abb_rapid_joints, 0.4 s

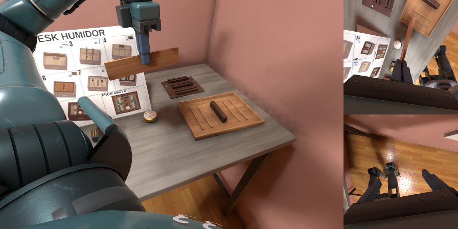R joints -5 121 35 124 -49 93 -133, 300 -281 233, 1 0 -100, 0 -100 0, 110. L joints 155 79 -122 112 -66 115 20, 322 390 235, 0 0 -100, -25 -97 0, 3. Torso joints 266. Base. Head 45 42. Camera 89 59 401, 53 53 -67, 71 -71 0
T_ROB_R: MoveAbsJ [-5.2,121.1,35.5,124.0,-48.8,92.9,-133.1], vmax, fine, tool0;
T_ROB_R: g_MoveTo 110.0;
T_ROB_L: MoveAbsJ [155.1,78.7,-121.9,111.8,-66.2,115.4,20.3], vmax, fine, tool0;
T_ROB_L: g_MoveTo 3.5;
Set_torso [266.3];
Set_base [0.0,0.0,0.0];
Set_head [45.0,42.0];

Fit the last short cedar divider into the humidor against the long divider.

T_ROB_R: MoveAbsJ [-5.1,121.1,35.5,124.1,-48.9,92.9,-133.1], vmax, fine, tool0;
T_ROB_L: g_MoveTo 0.5;
Set_base [-29.2,43.9,12.6];
